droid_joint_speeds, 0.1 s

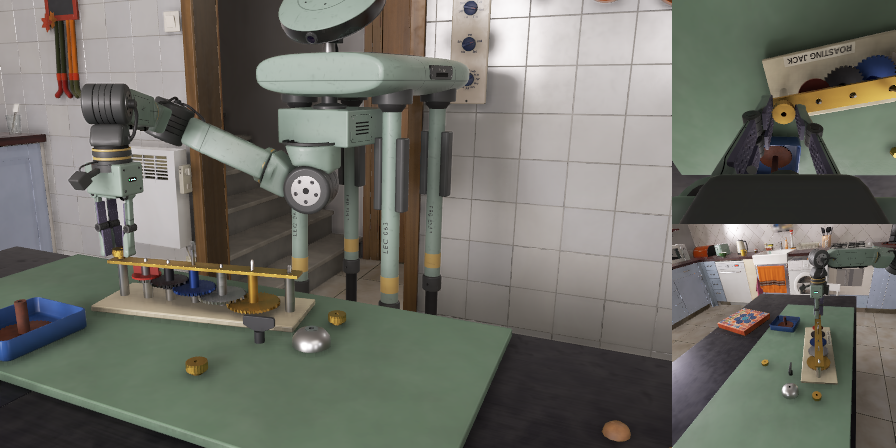R joints 66 113 -78 103 -65 96 31, 680 -77 119, 0 0 -100, -17 99 0, 28. Torso joints 497. Base. Camera 1258 811 395, -79 -57 -24, -58 81 0

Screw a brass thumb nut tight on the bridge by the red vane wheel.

[-0.02, -0.09, 0.08, 0.00, -0.08, 0.09, 2.08, 0.80, -0.005, 0.000, 0.000, 0.00]
